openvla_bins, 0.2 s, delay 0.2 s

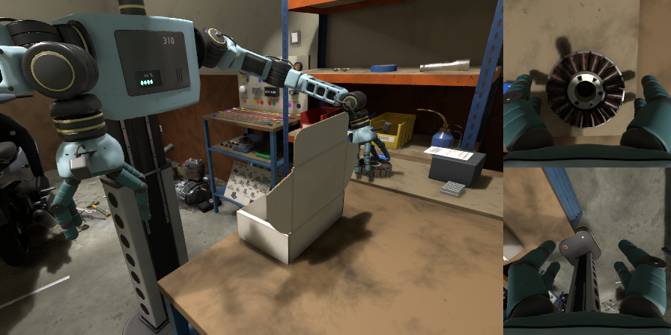R -228 78 434, 6 92 39, -92 21 -35, 87, tips 19 -52 131, 19 52 132, -19 51 131, -19 -51 131. L 412 -11 915, 34 94 9, -70 31 -64, 112, tips 19 80 123, 19 -80 122, -19 -79 123, -19 80 122. Base. Camera 1257, -6 -92 -39

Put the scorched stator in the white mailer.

128 128 128 128 128 128 198 128 128 128 128 128 128 128 128 128 128 128 128 128 128 128 128 128 128 255 128 132 126 128 120 125 128 120 125 128 136 125 128 128 128
